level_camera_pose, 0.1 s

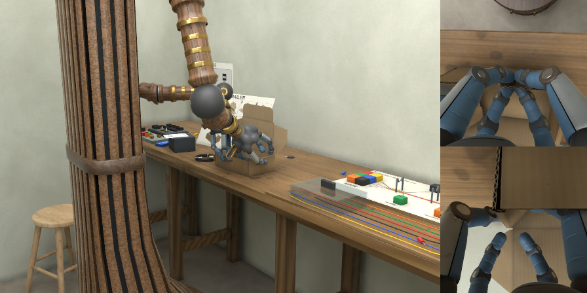R 173 514 1996, 61 65 46, -6 -54 84, 43, tips 0 -37 180, 51 -5 182, 0 26 175, -31 -1 181. L 25 538 2046, 5 98 -18, -98 8 17, 3, tips 0 15 178, 13 2 176, 0 -8 177, -9 2 178. Base. Camera 594, 0 23 97, 100 1 0
R543628749561565546494446584043t500500500i500500500m500500500r500500500 L506635762505598482402508517003t500500500i500500500m500500500r500500500 B500500500

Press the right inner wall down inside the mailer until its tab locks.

R543629749561564546493446584053i501498500m500510503r500499501 L506636762504598482402507517000t496481489i489490494m497536469r536509470
